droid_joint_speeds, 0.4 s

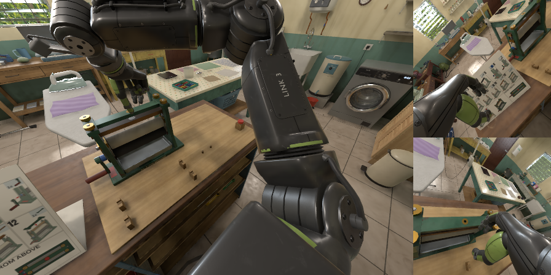R joints 132 25 -113 89 91 -93 96, 531 -156 312, -1 0 -100, 76 -65 0, 44, tips 16 18 124, 24 77 125, 6 77 125, -10 40 66, -21 39 59. L joints 131 82 -84 118 103 -94 26, 353 332 340, 0 0 -100, -97 26 0, 40, tips 14 -20 124, 24 -74 126, 7 -75 125, -10 -40 66, -22 -40 59. Torso joints 431. Base. Head -43 42. Camera 84 -55 527, 54 -51 -67, -68 -73 0

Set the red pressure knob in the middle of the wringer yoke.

[0.01, 0.12, -0.03, 0.15, -0.03, -0.01, 0.09, 0.50, -0.002, -0.005, 0.000, 0.000, 0.005, 0.000, 0.000, 0.005, 0.000, 0.000, 0.000, 0.000, 0.000, 0.000, 0.000, 0.00, 0.00, 0.00, 0.01, 0.00, 0.00, 0.01, 0.58, 0.000, 0.000, 0.000, 0.000, 0.000, 0.000, 0.000, 0.000, 0.000, 0.000, 0.000, 0.000, 0.000, 0.000, 0.000, 0.000, 0.000, 0.000, 0.000, 0.00, 0.00]
